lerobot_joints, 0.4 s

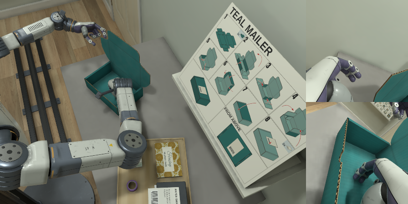R joints 64 24 -88 81 79 -41 -19, 545 20 17, 1 0 -100, 30 95 1, 53, tips 16 13 124, 24 80 125, 6 81 125, -10 40 66, -21 39 59. L joints 35 42 -29 62 122 -52 -10, 649 270 138, -1 -92 -40, -100 5 -7, 49, tips 15 -15 124, 23 -78 125, 6 -79 125, -10 -41 66, -21 -39 60. Torso joints 747. Base. Camera 170 -659 1096, 37 41 -83, 74 -67 0
{"right_j1.pos": 63.6, "right_j2.pos": 23.8, "right_j3.pos": -88.5, "right_j4.pos": 81.3, "right_j5.pos": 78.5, "right_j6.pos": -41.5, "right_j7.pos": -18.9, "right_grip.pos": 55, "right_thumb_x.pos": 15.9, "right_thumb_y.pos": 12.8, "right_thumb_z.pos": 124.3, "right_index_x.pos": 23.8, "right_index_y.pos": 80.1, "right_index_z.pos": 125.4, "right_middle_x.pos": 6.4, "right_middle_y.pos": 80.8, "right_middle_z.pos": 125.4, "right_ring_x.pos": -10.2, "right_ring_y.pos": 40.3, "right_ring_z.pos": 66.2, "right_little_x.pos": -21.0, "right_little_y.pos": 39.3, "right_little_z.pos": 59.4, "left_j1.pos": 35.4, "left_j2.pos": 42.4, "left_j3.pos": -29.2, "left_j4.pos": 62.4, "left_j5.pos": 122.4, "left_j6.pos": -52.4, "left_j7.pos": -10.1, "left_grip.pos": 51, "left_thumb_x.pos": 14.9, "left_thumb_y.pos": -14.6, "left_thumb_z.pos": 124.2, "left_index_x.pos": 23.4, "left_index_y.pos": -78.4, "left_index_z.pos": 125.3, "left_middle_x.pos": 6.1, "left_middle_y.pos": -79.0, "left_middle_z.pos": 124.8, "left_ring_x.pos": -10.3, "left_ring_y.pos": -40.6, "left_ring_z.pos": 66.1, "left_little_x.pos": -21.4, "left_little_y.pos": -38.9, "left_little_z.pos": 59.6, "t1.pos": 747.5, "forward.pos": 0.0, "left.pos": 0.0, "turn_left.pos": 0.0}

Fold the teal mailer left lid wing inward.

{"right_j1.pos": 62.0, "right_j2.pos": 23.4, "right_j3.pos": -88.7, "right_j4.pos": 79.4, "right_j5.pos": 79.5, "right_j6.pos": -40.1, "right_j7.pos": -21.5, "right_grip.pos": 39, "right_thumb_x.pos": 12.5, "right_thumb_y.pos": 17.8, "right_thumb_z.pos": 124.3, "right_index_x.pos": 23.8, "right_index_y.pos": 82.0, "right_index_z.pos": 125.5, "right_middle_x.pos": 6.7, "right_middle_y.pos": 80.4, "right_middle_z.pos": 125.8, "right_ring_x.pos": -10.2, "right_ring_y.pos": 40.3, "right_ring_z.pos": 66.5, "right_little_x.pos": -21.4, "right_little_y.pos": 39.2, "right_little_z.pos": 59.0, "left_j1.pos": 41.5, "left_j2.pos": 36.3, "left_j3.pos": -34.1, "left_j4.pos": 56.3, "left_j5.pos": 120.9, "left_j6.pos": -45.7, "left_j7.pos": -3.8, "left_grip.pos": 51, "left_thumb_x.pos": 14.9, "left_thumb_y.pos": -14.9, "left_thumb_z.pos": 124.0, "left_index_x.pos": 23.4, "left_index_y.pos": -78.3, "left_index_z.pos": 125.3, "left_middle_x.pos": 6.1, "left_middle_y.pos": -78.9, "left_middle_z.pos": 124.8, "left_ring_x.pos": -10.3, "left_ring_y.pos": -40.6, "left_ring_z.pos": 66.2, "left_little_x.pos": -21.0, "left_little_y.pos": -39.3, "left_little_z.pos": 59.1, "t1.pos": 746.8, "forward.pos": 0.0, "left.pos": 0.0, "turn_left.pos": 0.0}
